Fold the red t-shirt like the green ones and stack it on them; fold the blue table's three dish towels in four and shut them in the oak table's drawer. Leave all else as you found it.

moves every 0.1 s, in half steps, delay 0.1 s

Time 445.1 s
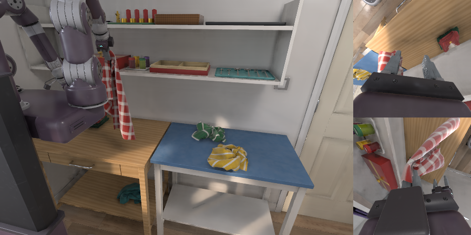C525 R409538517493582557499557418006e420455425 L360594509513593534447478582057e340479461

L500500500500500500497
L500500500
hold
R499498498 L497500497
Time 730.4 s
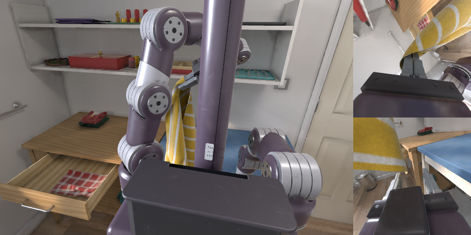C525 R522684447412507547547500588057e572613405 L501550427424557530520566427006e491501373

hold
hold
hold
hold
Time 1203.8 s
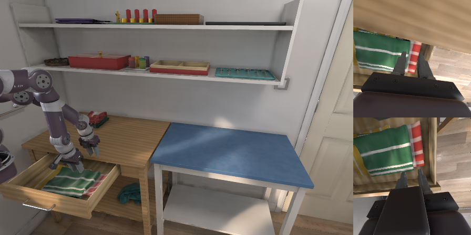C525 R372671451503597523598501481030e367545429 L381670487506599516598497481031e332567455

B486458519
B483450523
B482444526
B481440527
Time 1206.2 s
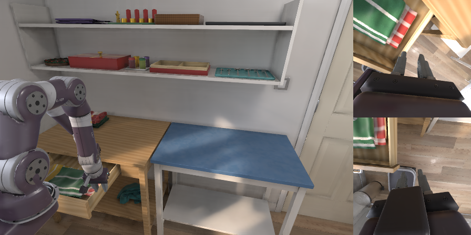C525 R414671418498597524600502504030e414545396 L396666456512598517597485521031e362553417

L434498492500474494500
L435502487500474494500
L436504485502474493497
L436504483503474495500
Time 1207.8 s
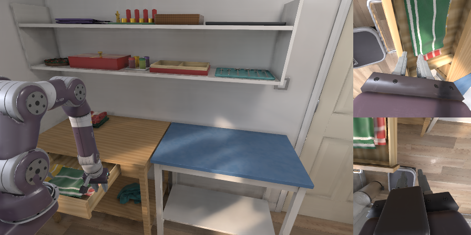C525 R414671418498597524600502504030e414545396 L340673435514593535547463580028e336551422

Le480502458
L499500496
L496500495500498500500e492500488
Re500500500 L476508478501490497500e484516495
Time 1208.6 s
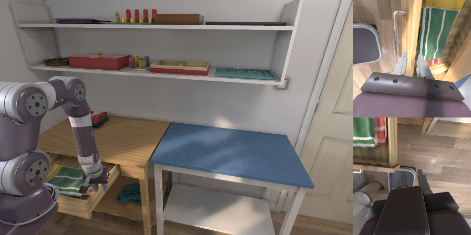C525 R413671418498597524600502504030e414545396 L329679426512590543530456585028e329560421

L481530468505492496500
L487536473506496498500
L488542475506496498500
L489546478506496498500
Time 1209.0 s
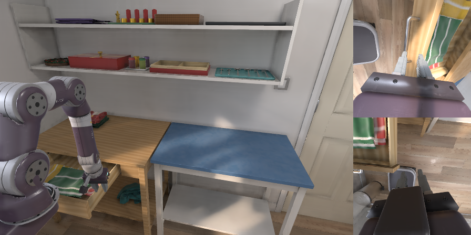C525 R414671418498597524600502504030e414545396 L326685420512588547523452585028e326572421

L493544483505496496500
L496526489
hold
hold
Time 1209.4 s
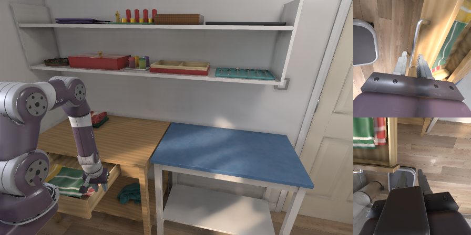C525 R414671418498597524600501504030e414545396 L324694417512586550520449583028e323584419

hold
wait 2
L502500499502500499500
hold
hold
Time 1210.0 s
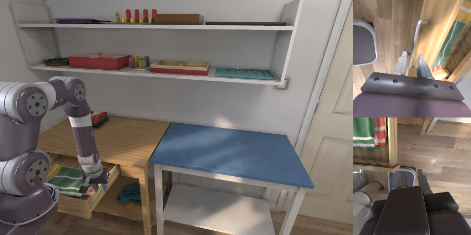C525 R414671418498597524600501504030e414545396 L325694417512586550520448583028e324584419

hold
L503524516500500500497
L508548531
L508552531
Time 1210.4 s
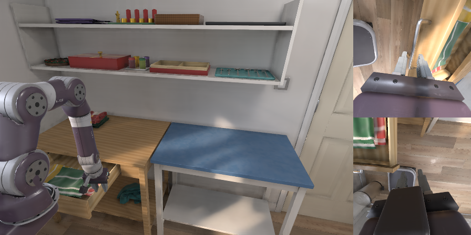C525 R414671418498597524600501504030e414545396 L325698420512585551520448583025e324586419

L506540525
L504526518
L503516510
hold
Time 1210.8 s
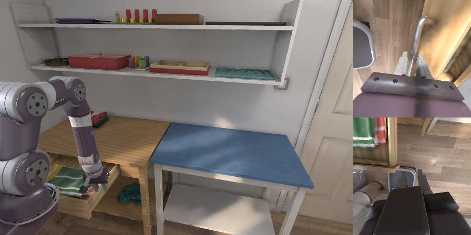C525 R414671418498597524600501504030e414545396 L326706425512586550520448583025e324592420

L500500500
hold
L499500498500500500475
hold
L499498498
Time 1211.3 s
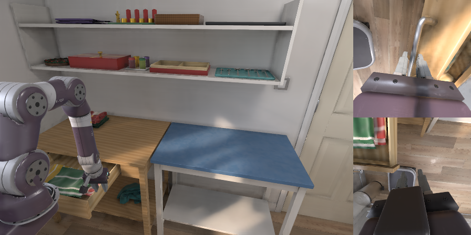C525 R414671418498597524600501504030e414545396 L327707425512586550520448583024e324593420

hold
hold
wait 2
L506498525504498499500
L513498555510498497500
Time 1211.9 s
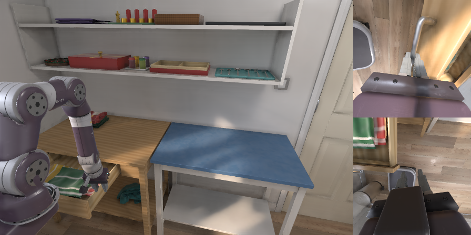C525 R414671418498597524600502504030e414545396 L327706426512585550521448583012e324593420

L519498578515498495500
L518496576516498497500
L518496574514498498500
L518496574515498495500
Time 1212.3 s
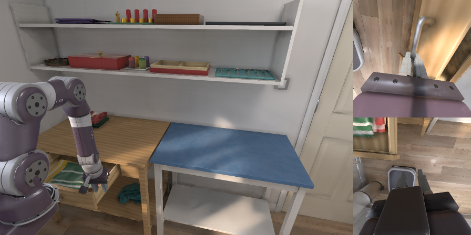C525 R414671418498597524600501504030e414545396 L330706440514581557520441578012e325593421

L516496570515498495500
L516496568513498496500
L516496570513498496500
L516496570515498495500
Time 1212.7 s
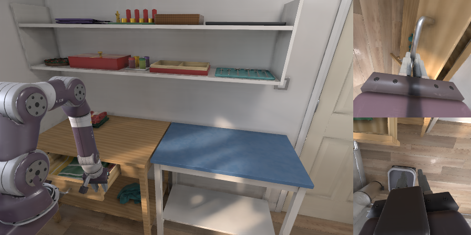C525 R414671418498597524600501504030e414545396 L334706455516575565518433572012e326595423

L517496572513498496500
L518496574510498497500
L519496578508498498500
L519496578510498499500
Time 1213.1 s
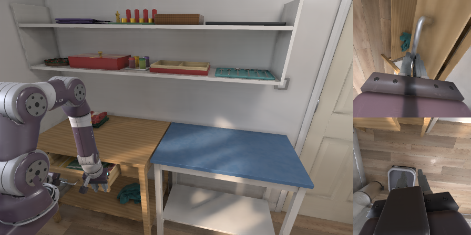C525 R414671418498597524600501504030e414545396 L338706472517569570517428567012e327598426

L519494578510498499500
L518494574508500498500
L517494572510500497500
L515494565510500497500
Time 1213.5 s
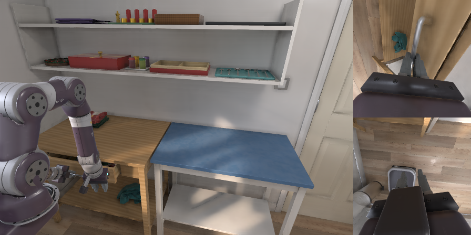C525 R414671418498597524600502504030e414545396 L342706490518565574516424563012e327602428

L510494551510500497500
L508494539510500497500
L506494532
L505494528
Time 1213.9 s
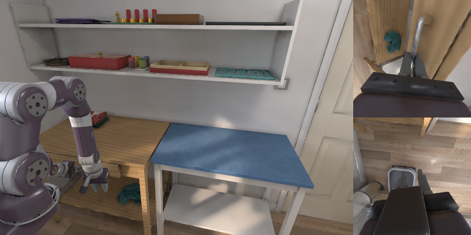C525 R414671418498597524600502504030e414545396 L345706501519561577515421559012e327607429

L503496522
L502496518
L500496513
L501496508
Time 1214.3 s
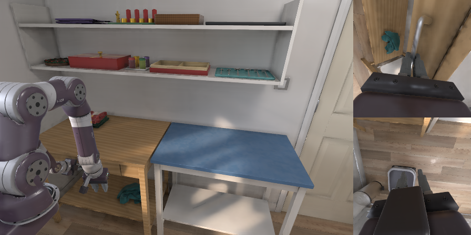C525 R414671418498597524600502504030e414545396 L346706505519561577515420559012e328610429

hold
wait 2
L499496504
L498496507
L499496511
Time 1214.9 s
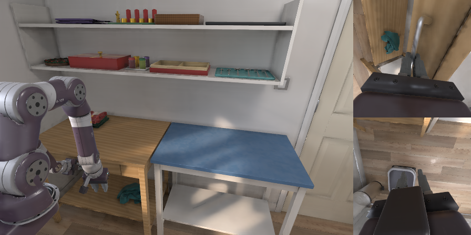C525 R414671418498597524600502504030e414545396 L346706506519560577515420559012e328610429

L500496513
hold
hold
L499496511502498499514
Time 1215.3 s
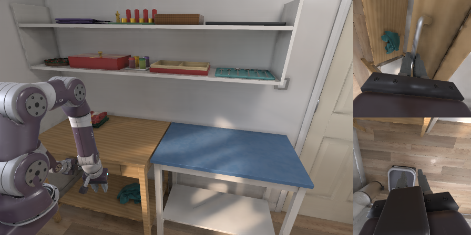C525 R414671418498597524600502504030e414545396 L346706506519561577515421559012e328611429

L499496511502498499516
L499502498
L498498486
L493486473
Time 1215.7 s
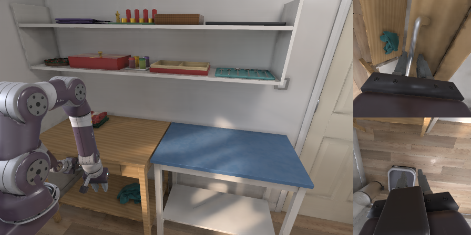C525 R414671419498597524600502504030e414545396 L346706508519560578514420559028e328611429

L492472463
L488462451
L486456444498500501514
L485456442494500502500
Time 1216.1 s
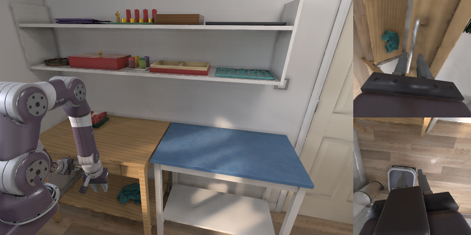C525 R414671418498597524600502504030e414545396 L344699498519560578514420559028e328602430

L487458441489500504514
L487458439487502504500
L486456437484502503511
L485456435484500503500
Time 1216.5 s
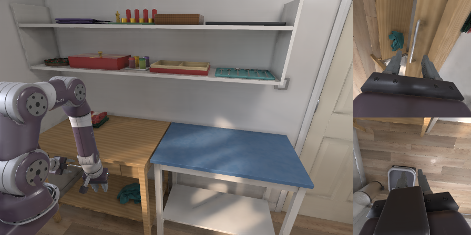C525 R414671418498597524600502504030e414545396 L341690486517567573516425565064e328587429

L482456432485500505511
L484456430485500505500
L484458432486500502500
L490474455490500501500
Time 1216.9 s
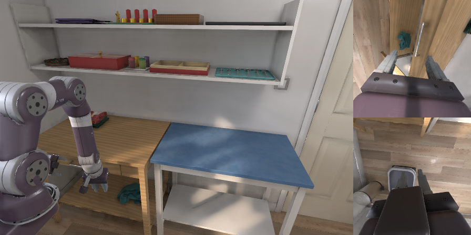C525 R414671418498597524600502504030e414545396 L338680471515575565518433572075e327571427

hold
hold
hold
hold
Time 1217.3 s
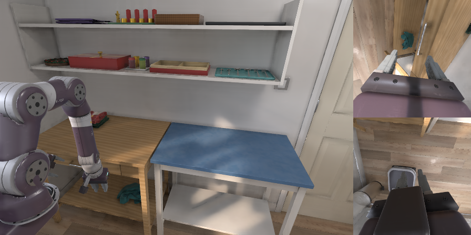C525 R414671418498597524600502504030e414545396 L337678468515577562518436575075e327566425

hold
R499498498
hold
hold
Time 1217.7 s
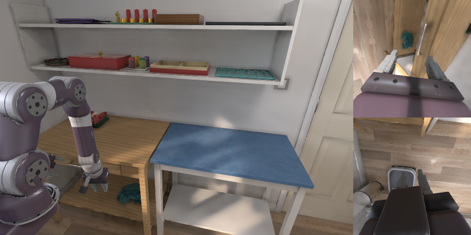C525 R414671418498597524600501504030e414545396 L337678468515577562518436575075e327566425

hold
hold
hold
hold
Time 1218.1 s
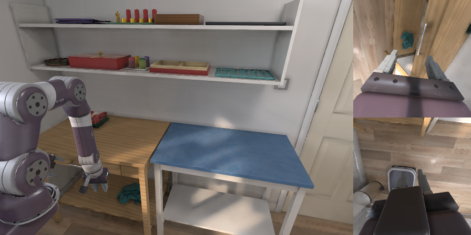C525 R414671418498597524600501504030e414545396 L337678468515577562518436575075e327566425

hold
hold
hold
hold
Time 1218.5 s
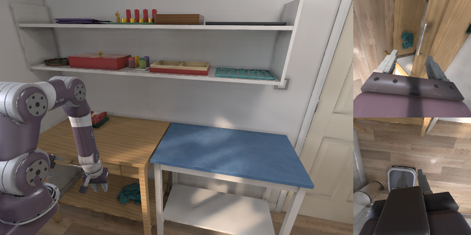C525 R414671418498597524600501504030e414545396 L337678468515577562518436575075e327566425

done
